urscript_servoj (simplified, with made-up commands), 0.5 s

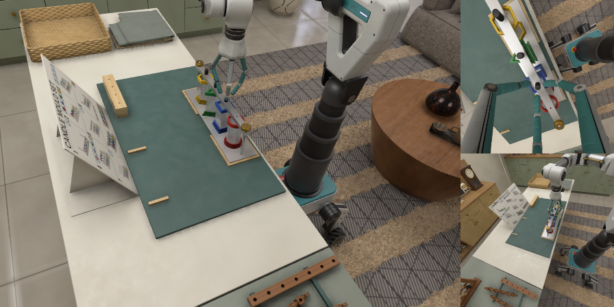R joints 90 46 -88 119 -93 89 130, 408 -104 952, 3 3 -100, -54 84 1, 32, tips 0 -23 200, 19 11 200, -19 12 200. Torso joints 355. Base. Camera 881 711 1664, -37 -58 -73, -89 44 10
servoj([1.5663, 0.8036, -1.5309, 2.0702, -1.6182, 1.5592, 2.2618])
rq_move(208)
set_thumb([0.000, -0.023, 0.200])
set_index([0.019, 0.011, 0.200])
set_middle([-0.019, 0.012, 0.200])
set_torso([0.355])
set_base([0.000, 0.000, 0.0000])

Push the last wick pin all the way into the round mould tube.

servoj([1.6384, 0.7736, -1.4842, 2.0302, -1.5087, 1.6519, 2.2564])
rq_move(168)
set_thumb([0.000, -0.036, 0.200])
set_index([0.031, 0.018, 0.200])
set_middle([-0.031, 0.019, 0.200])
set_base([0.000, 0.000, 0.0001])
